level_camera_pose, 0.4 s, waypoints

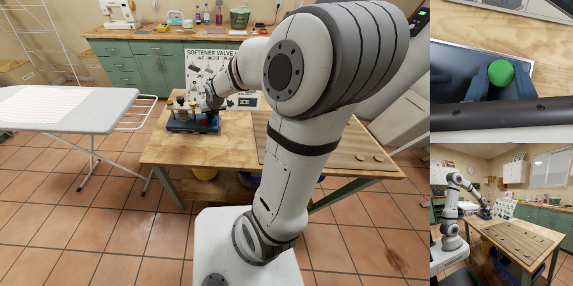R -19 457 570, -11 86 51, 97 -1 23, 33. Base. Camera 527, 0 77 63, 100 0 0
R495614393489586551597499523033 B500500500

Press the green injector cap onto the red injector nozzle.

R495614392489587549597499523000
